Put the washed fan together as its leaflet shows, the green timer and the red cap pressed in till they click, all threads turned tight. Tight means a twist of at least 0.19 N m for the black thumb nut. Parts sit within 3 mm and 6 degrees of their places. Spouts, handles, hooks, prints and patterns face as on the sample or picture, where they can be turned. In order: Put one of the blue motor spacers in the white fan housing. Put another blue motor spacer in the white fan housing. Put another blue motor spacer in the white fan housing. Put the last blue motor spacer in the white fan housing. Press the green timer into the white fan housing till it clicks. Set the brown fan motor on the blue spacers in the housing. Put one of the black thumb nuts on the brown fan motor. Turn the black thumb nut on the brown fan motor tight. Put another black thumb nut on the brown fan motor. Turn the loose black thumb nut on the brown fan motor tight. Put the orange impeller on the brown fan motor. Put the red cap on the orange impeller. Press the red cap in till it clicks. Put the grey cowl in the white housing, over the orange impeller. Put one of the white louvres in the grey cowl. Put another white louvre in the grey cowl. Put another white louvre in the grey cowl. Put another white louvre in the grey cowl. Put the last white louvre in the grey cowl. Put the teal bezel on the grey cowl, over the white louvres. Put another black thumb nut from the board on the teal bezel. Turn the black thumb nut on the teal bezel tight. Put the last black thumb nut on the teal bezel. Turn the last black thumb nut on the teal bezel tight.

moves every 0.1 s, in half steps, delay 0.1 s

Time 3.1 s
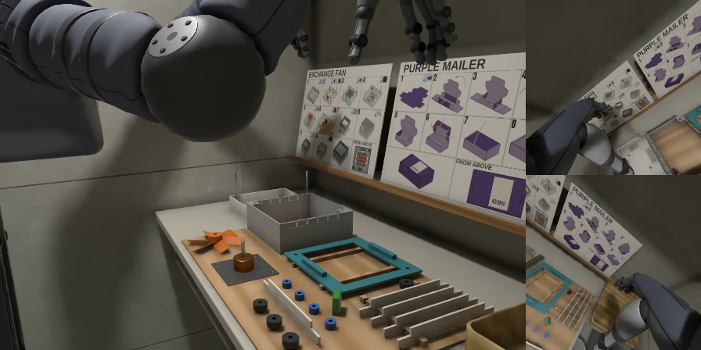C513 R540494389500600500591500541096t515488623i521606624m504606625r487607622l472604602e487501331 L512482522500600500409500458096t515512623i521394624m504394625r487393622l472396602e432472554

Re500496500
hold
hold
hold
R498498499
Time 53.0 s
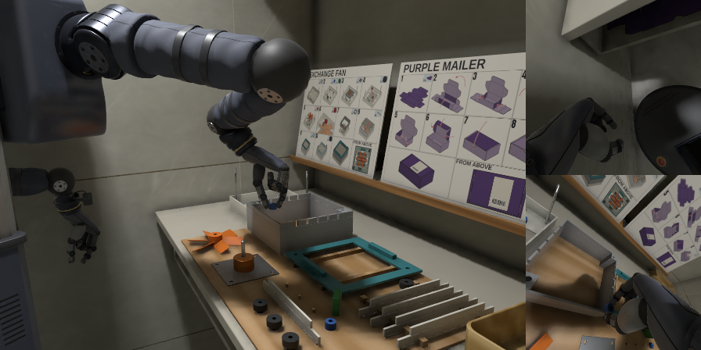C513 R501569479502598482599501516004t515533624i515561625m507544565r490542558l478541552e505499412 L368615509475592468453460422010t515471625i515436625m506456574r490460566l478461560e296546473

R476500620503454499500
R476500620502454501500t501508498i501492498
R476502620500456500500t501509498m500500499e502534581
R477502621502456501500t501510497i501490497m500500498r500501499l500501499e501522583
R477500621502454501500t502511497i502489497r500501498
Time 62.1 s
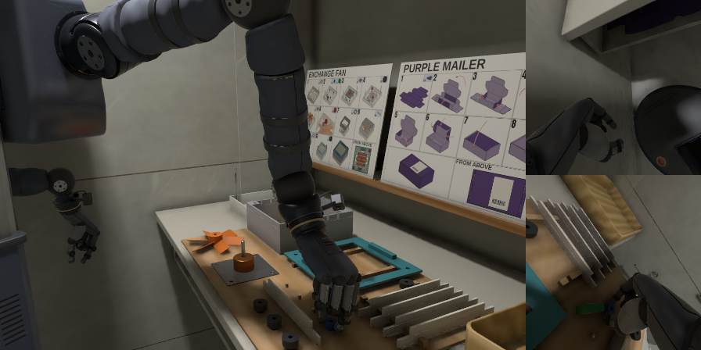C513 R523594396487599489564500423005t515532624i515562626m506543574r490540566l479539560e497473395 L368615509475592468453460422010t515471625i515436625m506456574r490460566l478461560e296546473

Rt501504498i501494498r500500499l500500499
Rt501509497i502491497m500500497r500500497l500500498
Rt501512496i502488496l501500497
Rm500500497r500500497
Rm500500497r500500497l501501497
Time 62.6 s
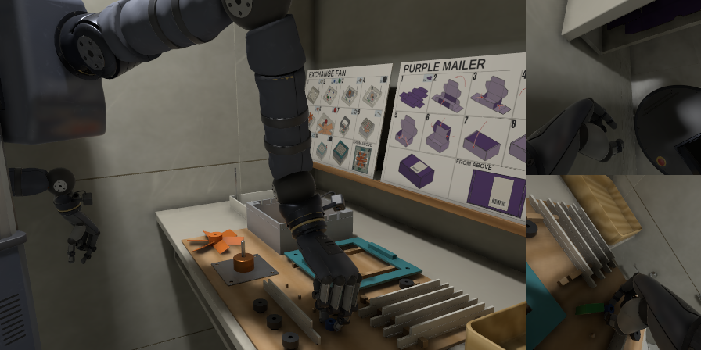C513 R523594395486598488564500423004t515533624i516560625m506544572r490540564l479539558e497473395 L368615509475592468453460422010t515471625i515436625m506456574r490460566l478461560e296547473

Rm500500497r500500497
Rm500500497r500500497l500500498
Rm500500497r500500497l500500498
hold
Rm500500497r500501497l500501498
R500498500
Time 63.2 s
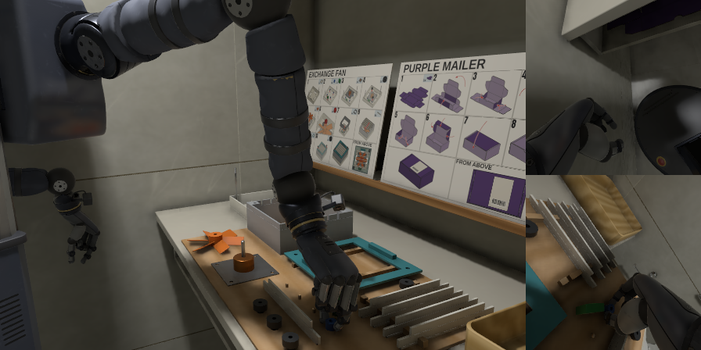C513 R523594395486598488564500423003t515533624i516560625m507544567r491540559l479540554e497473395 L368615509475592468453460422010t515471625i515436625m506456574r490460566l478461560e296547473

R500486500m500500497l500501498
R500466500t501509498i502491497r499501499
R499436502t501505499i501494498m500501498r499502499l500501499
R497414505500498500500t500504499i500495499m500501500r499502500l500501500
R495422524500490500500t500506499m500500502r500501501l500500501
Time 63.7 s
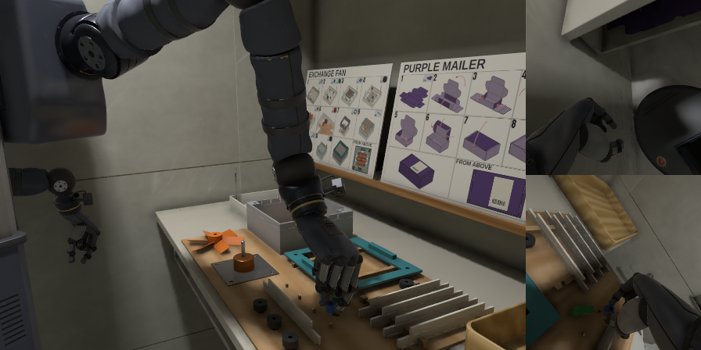C513 R523584396486598489564500423004t515533624i516560625m507545563r490542556l478541551e494466393 L368615509475591468453460422010t515471625i515436625m506456574r490460566l478461560e296547473

R490444546500480500500t501507498i501494498
R486470578500468500500t501508498i501492497m500500501
R482488603500458500500t501509498i502490497m500501499r500501499l500500499
R477496618500452500500t501510497m500501498l500501499
R475498622500450500500t501511497i502489497
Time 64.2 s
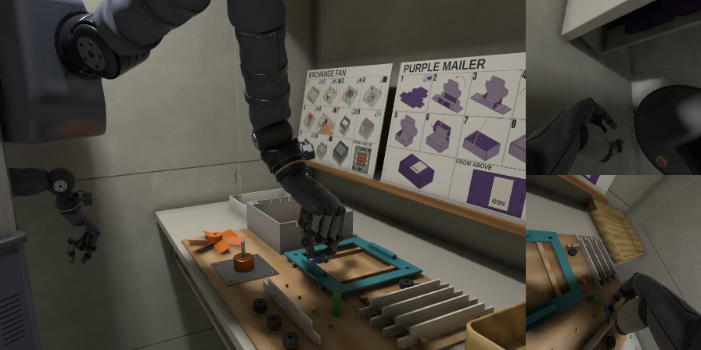C513 R519573415490598485583500444004t515533624i516560625m507545565r490543557l478541552e491459392 L368615509475592468453460422010t515471625i515436625m506456574r490460566l478461560e296547473

R477496622502448501500
R477496622502448501500r500500499
R475496622500450500500t501509497m500500499
R475496622500450500500t501510497i501489496
R477496622502448501500t501507498i501492498
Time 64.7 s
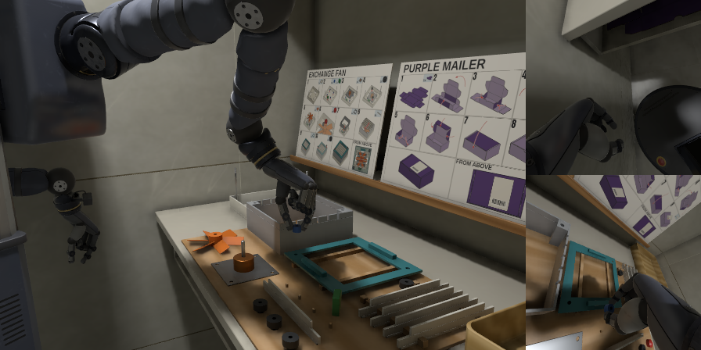C513 R512572449498598482599500490004t515533624i516560626m507545563r490543556l478542551e498473396 L368615509475592468453460422010t515471625i515436625m506456574r490460566l478461560e296547473

R475494622503448499500t501506498i501494498
R475494622501450498500t501505498i501495498m500500501r500500501
R475496622500450500500t500504499m500499502l501499501
R477496622500450500500m500499503r500499502e518566558
R476496620500448500500t500505499l501499502
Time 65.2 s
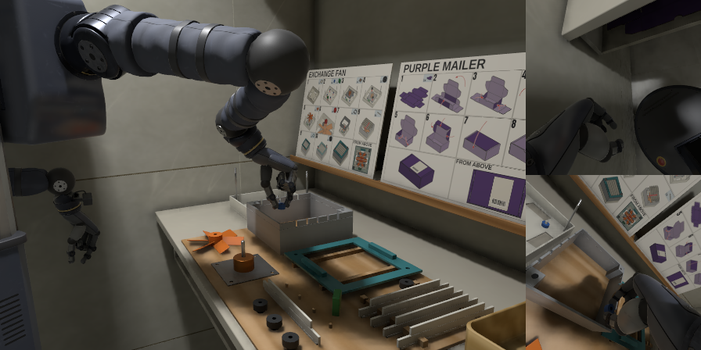C513 R506570483507598483593500538005t516532624i516560625m507545564r490543557l478541552e504495407 L368615509475592468453460422010t515471625i515436625m506456574r490460566l478461560e296546473

R476494620502448501500i500496499
R476494620502450501500t500506498i500495499r500500501
R476494620502450501500t501508498i501494499
R477496618502448501500i501492498r500500499l500500499
R477496614501450498500t501508498i502490497m500501499r499501498l500501498
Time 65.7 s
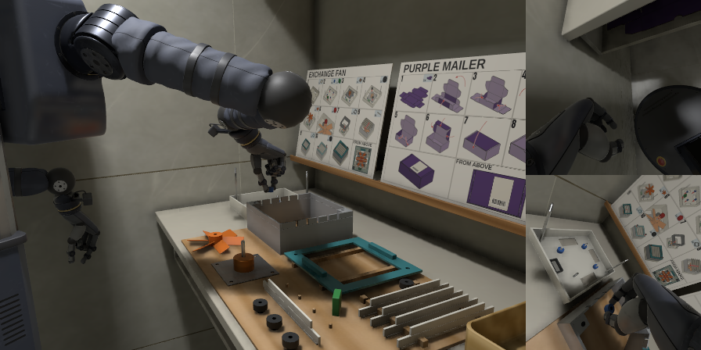C513 R499569517513598488564501577004t515533624i516561626m507544565r490542559l479541553e507509426 L368615509475592468453460422010t515471625i515436625m506456574r490460566l478461560e296547473

R479500604501456498500t501509497i502489496m500501498
R485516580502466501500t501511497i502488496
R489536553502478501500r500500499
R495560524502488501500i501490497e491520518
R499576506m500500499e487524507
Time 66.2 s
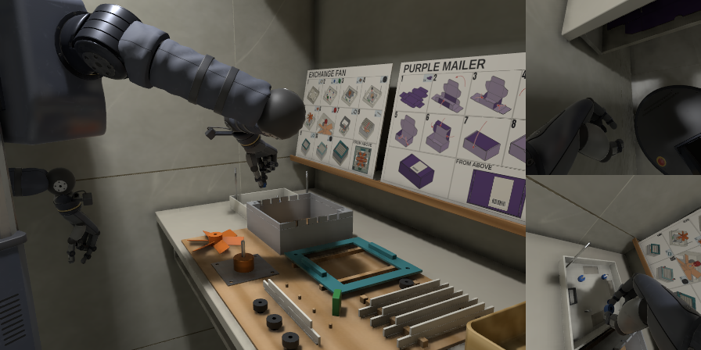C513 R495573539517598493536500593004t516533624i516560625m507545564r490543557l478542551e506516443 L368615510475592468453460422010t515471625i515436625m506456574r490460566l478461560e296547473

R500564500e488522501
R499542497t500509497i501491497
R501520498t500507498r500501499l500500499
Rt500504499i501495499m499500501r500501500l501500500
Rm499499502r500500501l501500501
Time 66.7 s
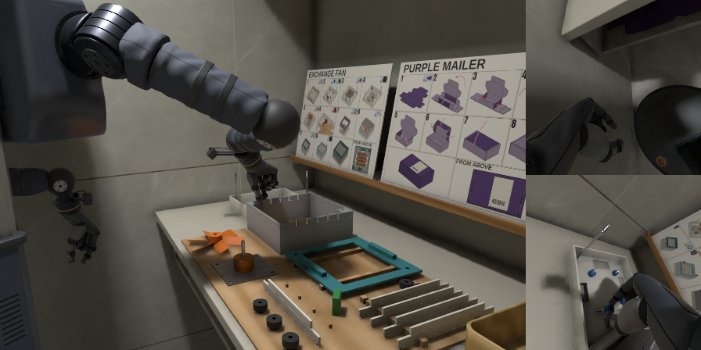C513 R495586540517598494535500594004t515533624i516560625m507545563r490543556l478542551e503521444 L368615509475592468453460422010t515471625i515436625m506456574r490460566l478461560e296546473

Rm500499503r500499502l501499502
Rr500499502l500499502
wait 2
R498502499503500499500
R496508498504500497500
R498514499504500497500
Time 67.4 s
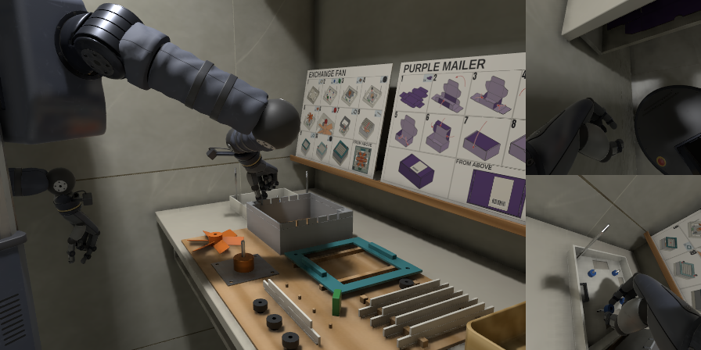C513 R495586539517598495535499594004t515533624i516561626m507544566r490542558l478541553e503521444 L368615509475592468453460422010t515471625i515436625m506456574r490460566l478461560e296546473

R498520499
R500526500
R499528502t500504499i500496499m500500501r500500501
R500524500t500501500i500499500r500500501
R500516500t500499500i500501500m500500499r500500499
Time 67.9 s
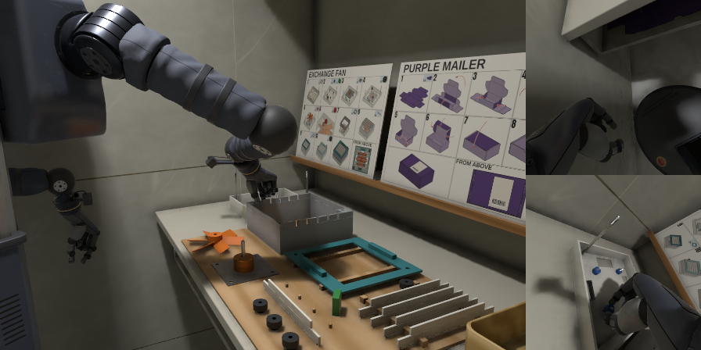C513 R495592540518598496535497594004t515533624i516561626m507544566r490542559l478541553e502524444 L368615509475592468453460422010t515471625i515436625m506456574r490460566l478461560e296546473

R500508500t500498500i500502500m500500499r500500499
Rt500496500i500503500
Rt500496500i500504500
hold
hold
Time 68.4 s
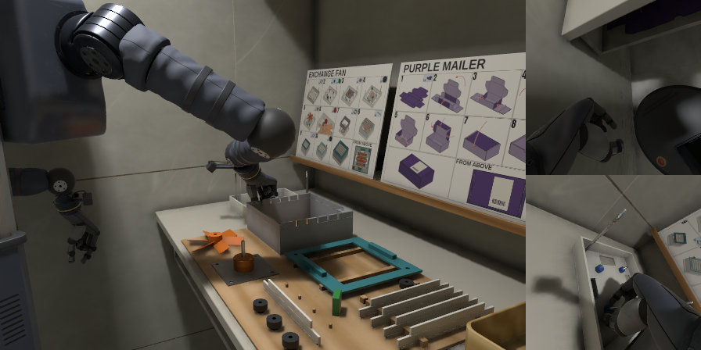C513 R495594539518598496535497594010t515529624i516564626m507544565r490542558l478541553e501525444 L368615509475592468453460422010t515471625i515436625m506456574r490460566l478461560e296546473

hold
hold
R500484500m500500502r500500501l500500501
R500464500m500499505r500498503l500500502
R500432500m499499506r500498504l500500503
R500410496500502500500t500497500i499503499m499500505r500498504l500500503
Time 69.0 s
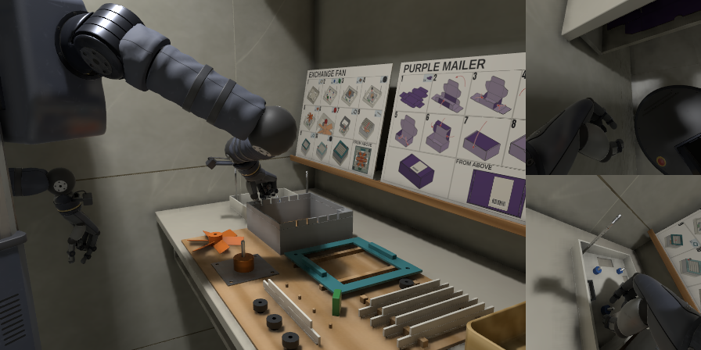C513 R495590540518598497535497594012t515528624i516566626m507544567r490542559l478540554e502524443 L368615509475592468453460422010t515471625i515436625m506456574r490460566l478461560e296546473

R504412484500510500500t500491500i499509499m499500504r500499503e521460490
R509430469499522502500r500500502l500500502
R514458445499538502500i500506500m500500502r500500502
R519482422499552502500r500500502
R524496407499562502500r500500502l501499502
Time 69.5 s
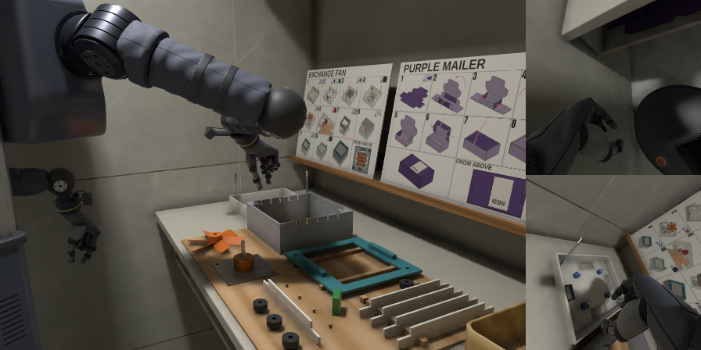C513 R497571532517598494550497586024t515519624i515575625m506543573r490540564l478540558e506515438 L368615510475591468453460422010t515471625i515436625m506456574r490460566l478461560e296547473

R527500402500568500500
R526502399498570499500l501499501
R527502397497570501500
R527502397499570502500e500478460
R527502397499570502500
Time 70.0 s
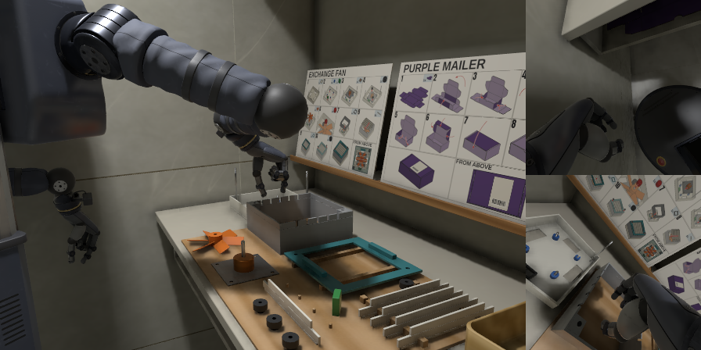C513 R503570505509599486591498540025t515518624i515575625m506543574r490540566l479539559e505514426 L368615509475592468453460422010t515471625i515436625m506456574r490460566l478461560e296546473

R527502397500570500500
R528502395500570500500
R528502395499570502500
R527502397499570502500
R527500397500570500500
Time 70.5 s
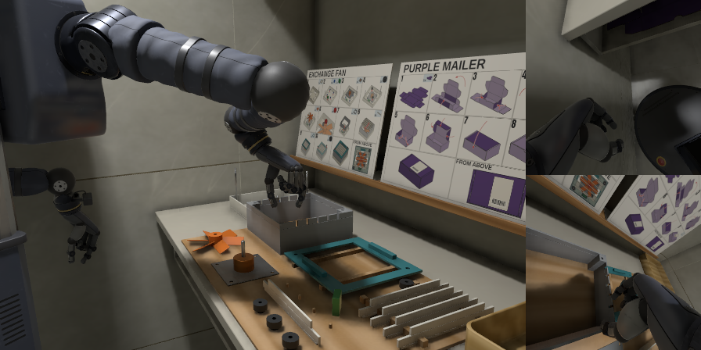C513 R510570476497599485597499475025t515518624i515575625m506543574r490540566l479539559e504504414 L368615509475592468453460422010t515471625i515436625m506456574r490460566l478461560e296546473

R525500396500568500500
R526500395500568500500
R525500396500568500500
R527500397500568500500
R527498397500568500500
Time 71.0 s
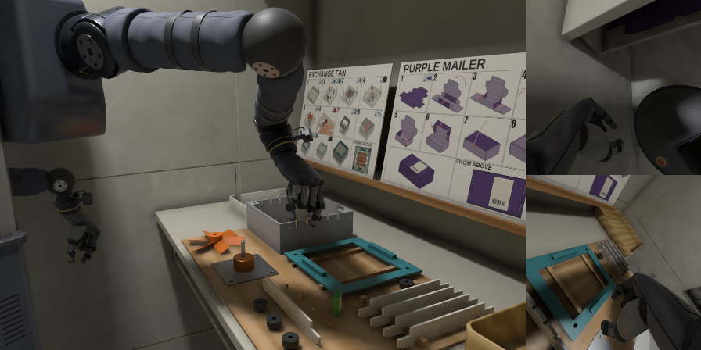C513 R517570448489599490561499421025t515518624i515575625m506543574r490540566l479539559e502486402 L368615509475592468453460422010t515471625i515436625m506456574r490460566l478461560e296546473

R525498396500568500500
R525500396500568500500
R523500400500566500500
R523500406500562500500e485470486
R518506424500550500500
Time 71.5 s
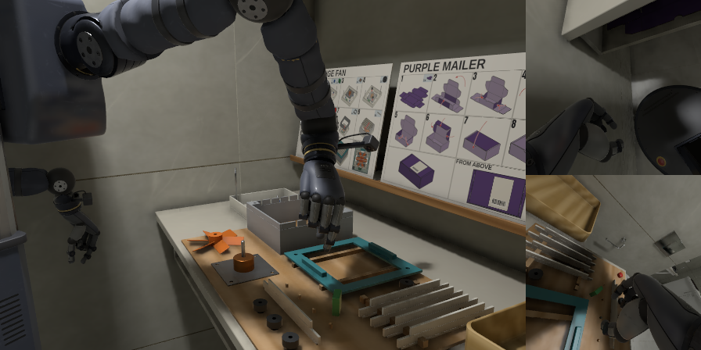C513 R524570420486599500500500400025t515518624i515575625m506543574r490540566l479539559e498469397 L368615509475592468453460422010t515471625i515436625m506456574r490460566l478461560e296546473

R512520445500536500500
R506544470500520500500
R501562489500508500500
R499556497
R500538500
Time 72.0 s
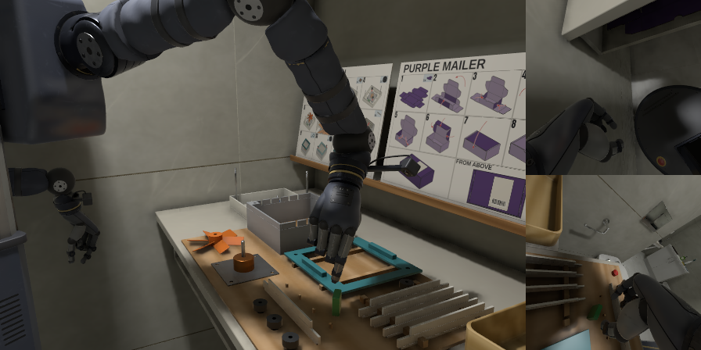C513 R527579407486599504471500404025t515518624i515575625m506543574r490540566l479539559e499472397 L368615509475592468453460422010t515471625i515436625m506456574r490460566l478461560e296546473

R500518500
hold
hold
R499500502
hold
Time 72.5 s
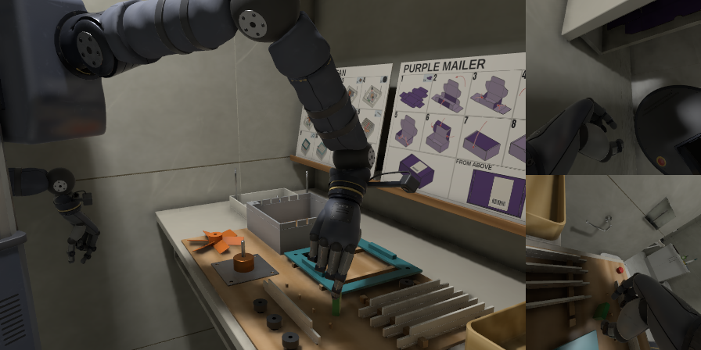C513 R527584407487599504471500404025t515518624i515575625m506543574r490540566l479539559e500476398 L368615509475592468453460422010t515471625i515436625m506456574r490460566l478461560e296546473

hold
hold
R499510502t500505500i500496500
R499520502
R500524500t500505500i500496500
R500522500t500504500i500496500
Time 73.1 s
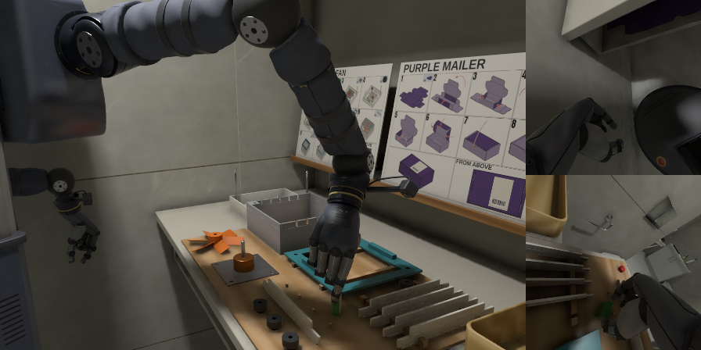C513 R527587407487599504471500404020t515522624i515572625m506543574r490540566l479539559e500478399 L368615509475592468453460422010t515471625i515436625m506456574r490460566l478461560e296546473

R497514501t500504500i500496500
Rt500504500i500496500
Rt500501500i500499500
Rt500506498i500494498m500500499r500501499
Rt501513497i501487497m500500497r500500497l500500497
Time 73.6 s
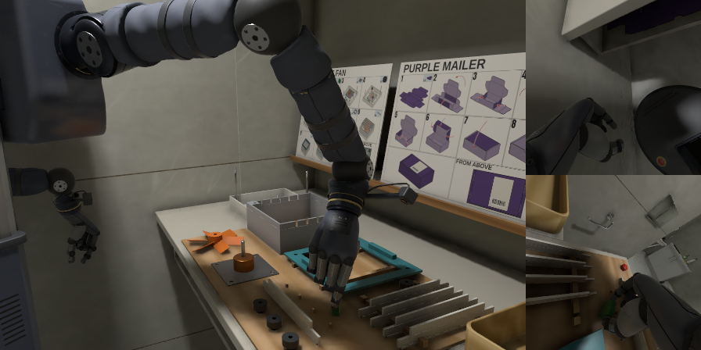C513 R527590407487599504471500404016t515525625i515570626m506543574r490540566l479539559e501481399 L368615509475592468453460422010t515471625i515436625m506456574r490460566l478461560e296546473

Rt501517495i502483495
Ri502484496m500500497r500500497l501500497
R500498500t501517496i502484496m500500497r500500497l501501498
Rm500500497r500500497l501501498
Rm500500497r500500497l500500498
R500492500m500500497r500500497l500500498
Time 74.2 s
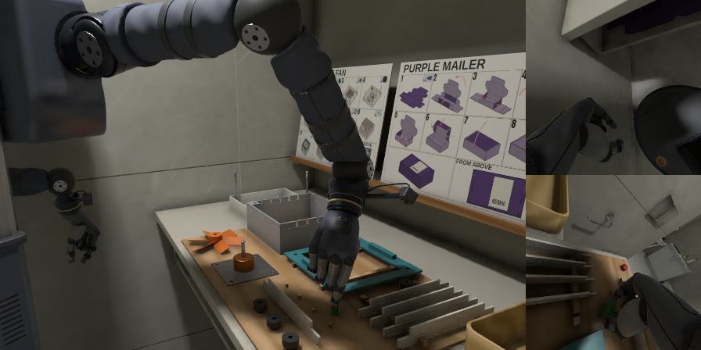C513 R527590407487599504471500404014t515527624i515568625m506543569r490540561l479540555e500480399 L368615509475592468453460422010t515471625i515436625m506456574r490460566l478461560e296546473

R500476500
R500448500m500500497r500501498l500501498
R499416502
R498404508500494500500
R493412519500484500500i503483495m500501498r499501499l500501499
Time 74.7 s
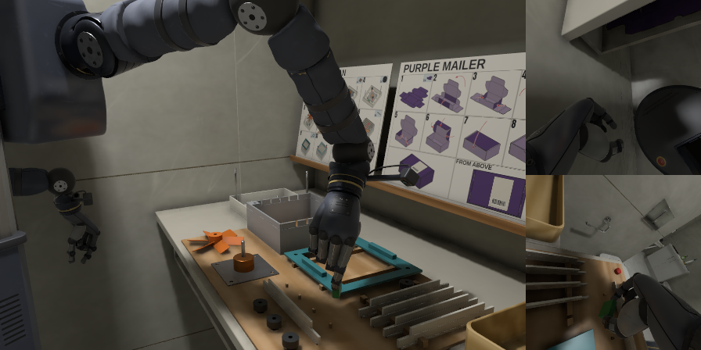C513 R527579407487599504471500404014t515527624i515568625m506543565r491540558l479541552e498472397 L368615509475591468453460422010t515471625i515436625m506456574r490460566l478461560e296546473

R487438538500470500500
R482468563500452500500
R477488578499440502500r500501499
R475498586499434502500
R473502589500432500500
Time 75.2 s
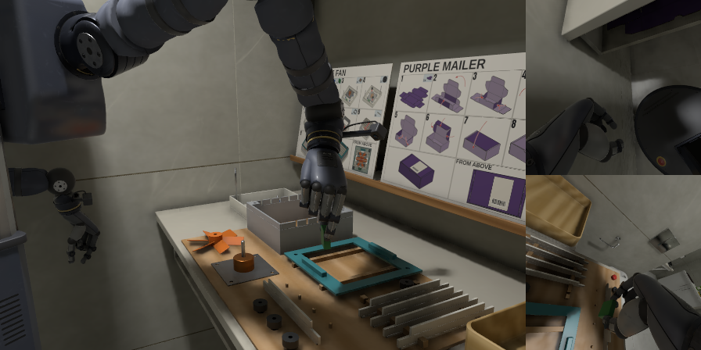C513 R523564420486599499506500400014t515527624i516568625m506544563r490541557l478542552e496463396 L368615509475592468453460422010t515471625i515436625m506456574r490460566l478461560e296546473

R471500588500430500500
R472500587500430500500
R472500587502432501500
R471502588502432501500
R471502588500432500500
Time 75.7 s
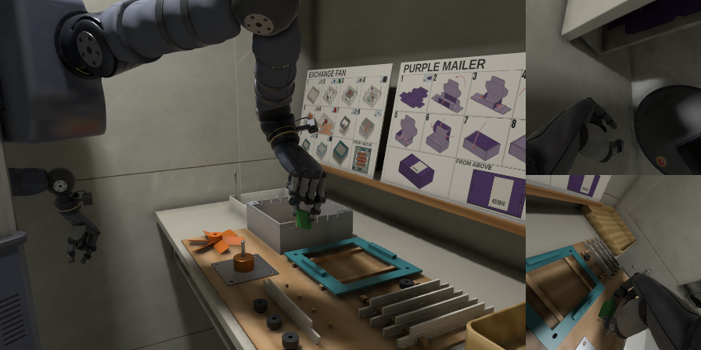C513 R515564444489599490567500425014t515527624i516568625m506544563r490542556l478542551e500475399 L368615509475592468453460422010t515471625i515436625m506456574r490460566l478461560e296546473

R470500586501432498500
R470500586503430499500
R472500587502430501500
R472500587500432500500
R470500586500432500500
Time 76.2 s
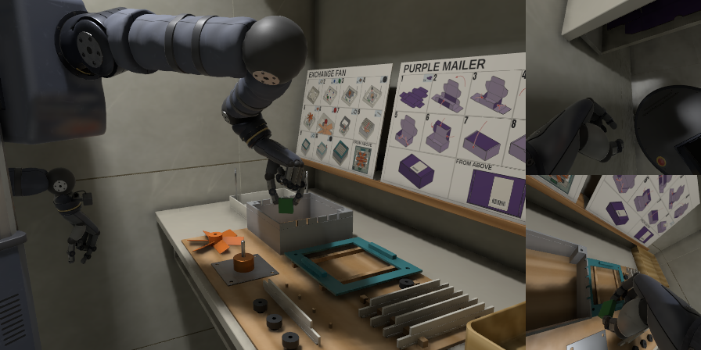C513 R508564468497599486598500483014t515527624i516568625m506544563r490542556l478542551e503492404 L368615509475592468453460422010t515471625i515436625m506456574r490460566l478461560e296546473

R470502586500430500500
R470500586500430500500e505528525
R470500586502430501500
R473500585502430501500
R473502585502432501500
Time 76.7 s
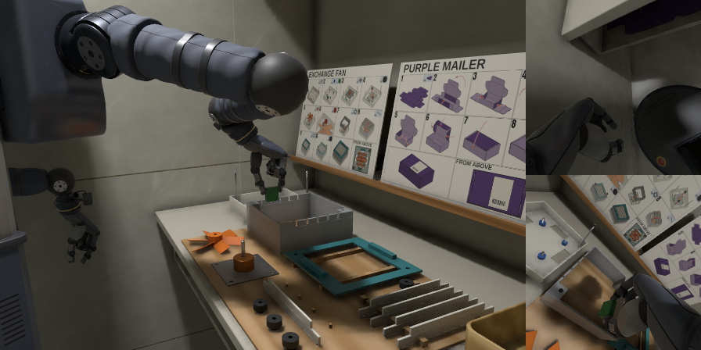C513 R500564492507599487588500547014t515527624i516568625m506544563r490542556l478542551e504503412 L368615509475592468453460422010t515471625i515436625m506456574r490460566l478461560e296546473

R471502584502432501500
R471500584500430500500
R473500585500430500500
R473500585502430501500
R473502585501430503500
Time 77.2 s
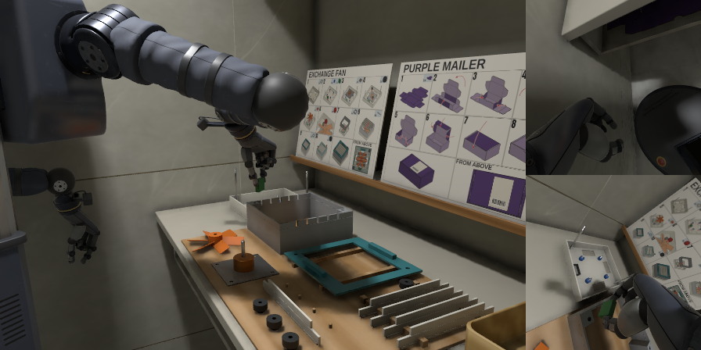C513 R493564516514599494540500592014t515527624i516568625m506544563r490542556l478542551e505510421 L368615509475592468453460422010t515471625i515436625m506456574r490460566l478461560e296546473

R474500583501432503500
R475502581501434503500
R476504580502436501500
R478518565502446501500
R487542545500462500500e496512547
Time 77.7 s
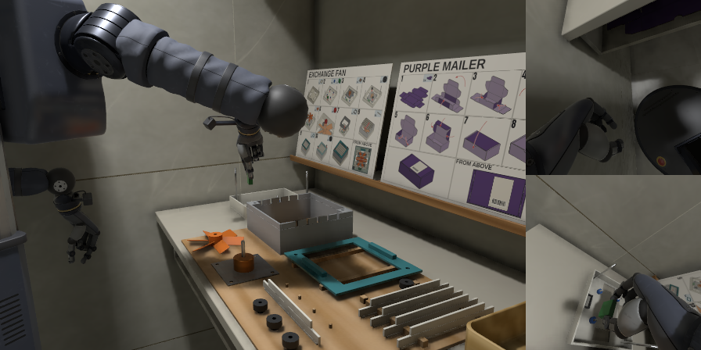C513 R485565539514599503477500597014t515527624i516568625m506544563r490542556l478542551e506515438 L368615509475592468453460422010t515471625i515436625m506456574r490460566l478461560e296546473

R495568524500478500500
R498584508
R498578499t503517495m500501500r500501499
R499554497
R500528500
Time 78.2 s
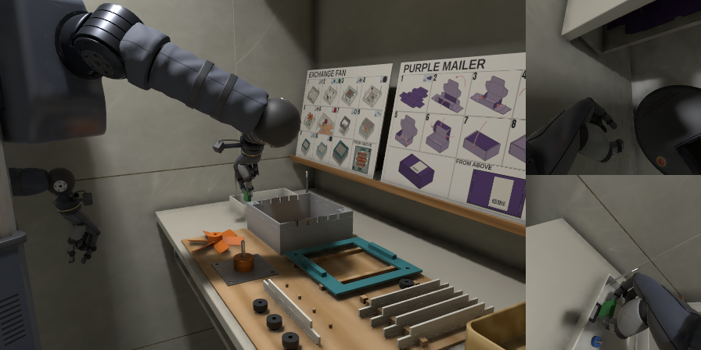C513 R483582546513599506459500591014t515527624i516568625m506545563r490542556l478542551e503521446 L368615509475592468453460422010t515471625i515436625m506456574r490460566l478461560e296546473

R500510500
hold
hold
hold
hold
R500500500494500504500t502527491i504474491m500499501r500500501
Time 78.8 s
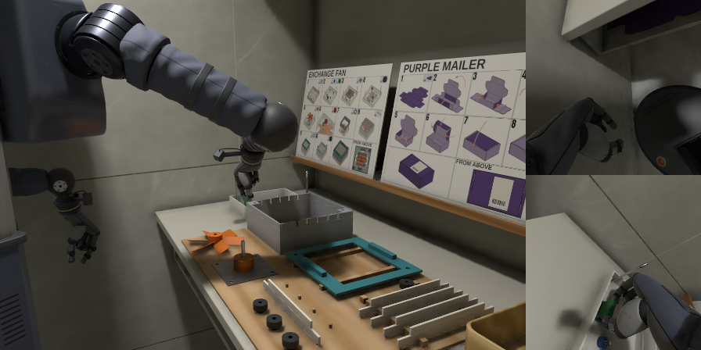C513 R483586546513599506459500591015t516527624i516568625m506545563r490543556l478542551e502523446 L368615509475592468453460422010t515471625i515436625m506456574r490460566l478461560e296546473

R502500501488500510500t503538483i506463483
R504502502487500512500t504539482i506462482
R504504504490500511500t505540481i505461481m500500499r500501499
R501504503495500506500
R500502500
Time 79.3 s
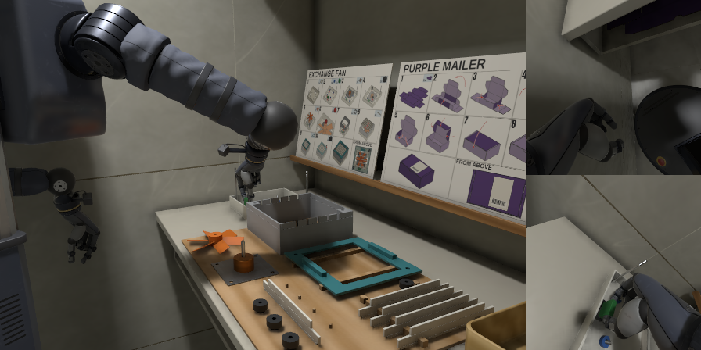C513 R484587546505600497459505591013t515528624i515568625m506544564r490543557l478542551e502522449 L368615510475592468453460422010t515471625i515436625m506456574r490460566l478461560e296546473

hold
R502502501
R503500504
R502500505
R504500506
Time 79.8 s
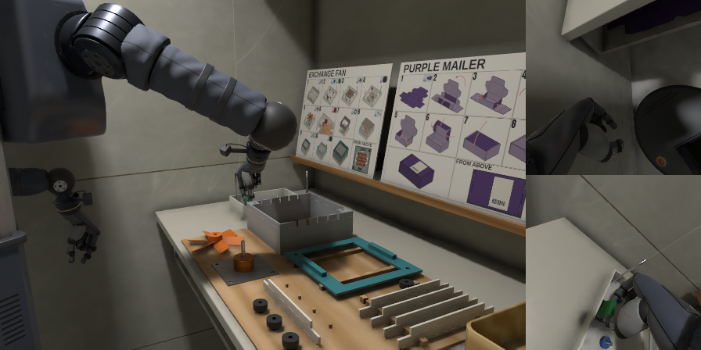C513 R484587547504600497459505591013t515528624i515568625m506545563r490543556l478542551e502522450 L368615509475592468453460422010t515471625i515436625m506456574r490460566l478461560e296546473

R504500506
R499502502504500496500
R495504497509500491500
R493506492513500487500
R492506489514500485500
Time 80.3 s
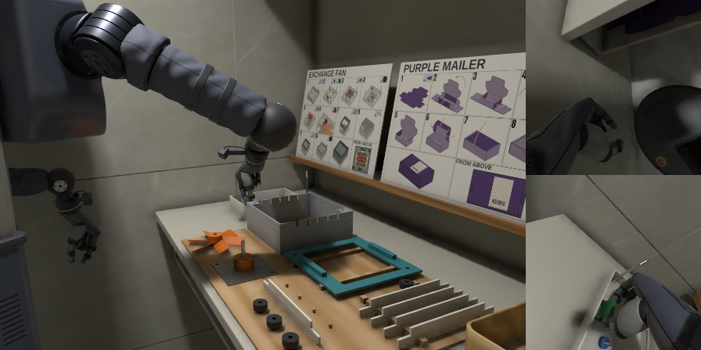C513 R484588547509600501459503591013t515528624i515568625m506545563r490543556l478542551e502523449 L368615509475592468453460422010t515471625i515436625m506456574r490460566l478461560e296546473

R495504493509500491500
hold
R500502500
hold
hold
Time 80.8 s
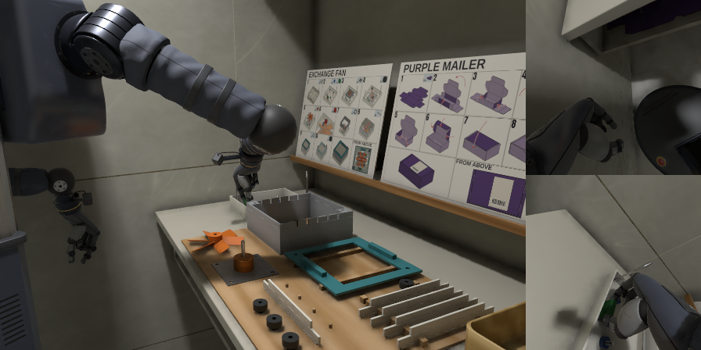C513 R483588546515599507459500591013t515528624i515568625m506545563r490543556l478542551e502524445 L368615510475592468453460422010t515471625i515436625m506456574r490460566l478461560e296546473

R500506500t507547474i510452472
R500512500t507549471i510451469
Ri510450469
hold
R499510502t507546473i511448469
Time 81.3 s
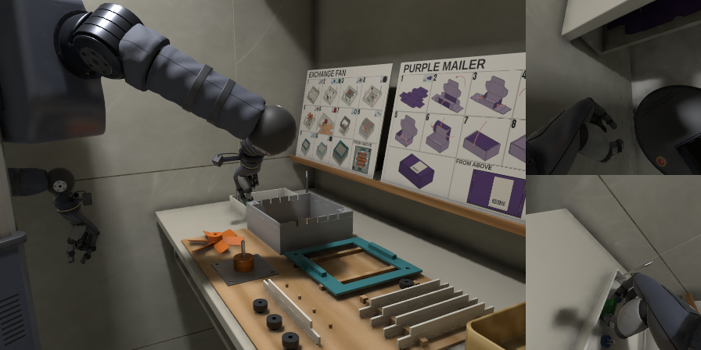C513 R483589546515599507459500591011t515531623i515571624m506545563r490543556l478542551e502524445 L368615509475592469452460422010t515471625i515436625m506456574r490460566l478461560e296546473

R498514504
R498518504t507544474i511446468
R498522504
R496526503
R496528503t508546472i510448471
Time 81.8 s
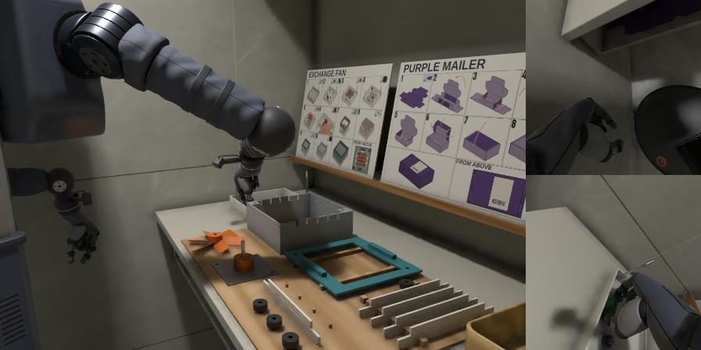C513 R484590546515599507459500591011t514532623i515571624m506545563r490543556l478542551e501524445 L368615509475592469452460422010t515471625i515436625m506456574r490460566l478461560e296546473

R496532503
R498528504
hold
hold
R498518504
R498510504
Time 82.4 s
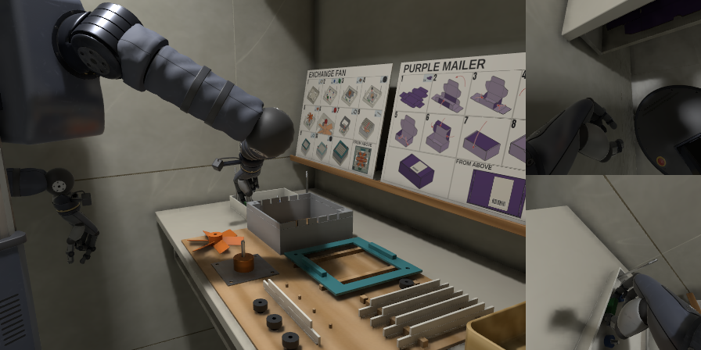C513 R483591545515599508459499591011t514532623i515571624m506545563r490543556l478542551e501525445 L368615509475592469452460421010t515471625i515436625m506456574r490460566l478461560e296546473

R497504505
R497498505
R497496505
hold
hold
